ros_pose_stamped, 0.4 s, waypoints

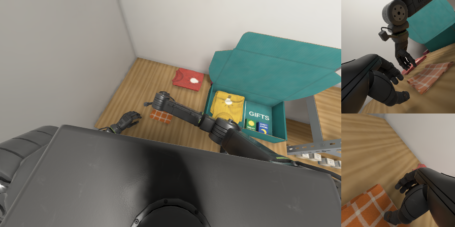R 456 130 863, 2 1 -100, 99 12 2, 47, tips 12 9 105, 18 69 105, 3 70 105, -11 70 102, -23 72 92. L 309 239 873, 54 -40 -74, -64 37 -67, 23, tips 13 -21 105, 18 -57 106, 3 -57 105, -11 -58 102, -24 -59 92. Base. Camera 110 13 1491, 40 7 -91, 18 -98 0
right_pose: {position: {x: 0.4558, y: 0.1300, z: 0.8632}, orientation: {x: 0.662, y: 0.749, z: 0.011, w: 0.004}}
right_gripper: {position: 0.0474}
right_thumb: {thumb_x: 0.0122, thumb_y: 0.0094, thumb_z: 0.1045}
right_index: {index_x: 0.0179, index_y: 0.0692, index_z: 0.1054}
right_middle: {middle_x: 0.0034, middle_y: 0.0696, middle_z: 0.1053}
right_ring: {ring_x: -0.0106, ring_y: 0.0699, ring_z: 0.1022}
right_little: {little_x: -0.0227, little_y: 0.0720, little_z: 0.0917}
left_pose: {position: {x: 0.3091, y: 0.2395, z: 0.8733}, orientation: {x: -0.454, y: 0.815, z: -0.327, w: 0.146}}
left_gripper: {position: 0.0233}
left_thumb: {thumb_x: 0.0129, thumb_y: -0.0211, thumb_z: 0.1048}
left_index: {index_x: 0.0178, index_y: -0.0569, index_z: 0.1058}
left_middle: {middle_x: 0.0033, middle_y: -0.0572, middle_z: 0.1053}
left_ring: {ring_x: -0.0107, ring_y: -0.0576, ring_z: 0.1020}
left_little: {little_x: -0.0236, little_y: -0.0590, little_z: 0.0919}
base: {forward: 0.0000, left: 0.0000, turn_left: 0.000}

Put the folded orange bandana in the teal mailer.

right_pose: {position: {x: 0.4637, y: 0.1127, z: 0.8500}, orientation: {x: 0.756, y: 0.655, z: -0.001, w: 0.004}}
right_gripper: {position: 0.0483}
right_thumb: {thumb_x: 0.0123, thumb_y: 0.0091, thumb_z: 0.1045}
right_index: {index_x: 0.0179, index_y: 0.0693, index_z: 0.1054}
right_middle: {middle_x: 0.0034, middle_y: 0.0697, middle_z: 0.1053}
right_ring: {ring_x: -0.0105, ring_y: 0.0696, ring_z: 0.1022}
left_pose: {position: {x: 0.3094, y: 0.2395, z: 0.8732}, orientation: {x: -0.454, y: 0.816, z: -0.327, w: 0.146}}
left_thumb: {thumb_x: 0.0125, thumb_y: -0.0209, thumb_z: 0.1046}
left_middle: {middle_x: 0.0033, middle_y: -0.0573, middle_z: 0.1053}
left_ring: {ring_x: -0.0106, ring_y: -0.0576, ring_z: 0.1019}
left_little: {little_x: -0.0234, little_y: -0.0584, little_z: 0.0918}
base: {forward: 0.0001, left: 0.0001, turn_left: 0.000}
